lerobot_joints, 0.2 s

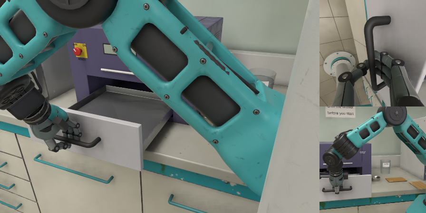R joints -52 42 92 43 43 67, 460 288 78, 34 -37 -86, 60 -62 50, 2, tips 0 -10 122, 19 6 123, 0 7 123, -19 7 124. Camera -105 272 431, 83 -34 -45, -38 -92 -1
{"j1.pos": -51.6, "j2.pos": 41.7, "j3.pos": 91.8, "j4.pos": 42.8, "j5.pos": 42.7, "j6.pos": 67.1, "grip.pos": 2, "thumb_x.pos": 0.0, "thumb_y.pos": -10.0, "thumb_z.pos": 121.6, "index_x.pos": 19.3, "index_y.pos": 5.8, "index_z.pos": 123.4, "middle_x.pos": 0.0, "middle_y.pos": 6.8, "middle_z.pos": 123.5, "ring_x.pos": -19.3, "ring_y.pos": 6.9, "ring_z.pos": 123.8}

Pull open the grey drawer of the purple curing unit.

{"j1.pos": -52.9, "j2.pos": 40.6, "j3.pos": 90.4, "j4.pos": 44.8, "j5.pos": 45.1, "j6.pos": 65.7, "grip.pos": 18, "thumb_x.pos": 0.0, "thumb_y.pos": -20.0, "thumb_z.pos": 121.6, "index_x.pos": 19.3, "index_y.pos": 17.8, "index_z.pos": 123.4, "middle_x.pos": 0.0, "middle_y.pos": 16.8, "middle_z.pos": 123.5, "ring_x.pos": -19.3, "ring_y.pos": 18.9, "ring_z.pos": 122.8}
